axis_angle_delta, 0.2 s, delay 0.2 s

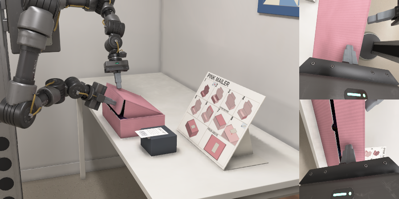R 357 -72 916, 84 27 -47, 45 14 88, 0. L 417 44 956, 0 -42 -91, -100 1 -1, 0. Base. Camera -32 -1623 1412, 33 90 -29, 94 -34 1

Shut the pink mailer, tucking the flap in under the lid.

right position: 0.2 0.1 -0.1; rotation: -0.45 -0.88 0.13 0.2
left position: 0.0 0.0 0.0; gripper: 0.0
base: 0.0 0.0 0.0
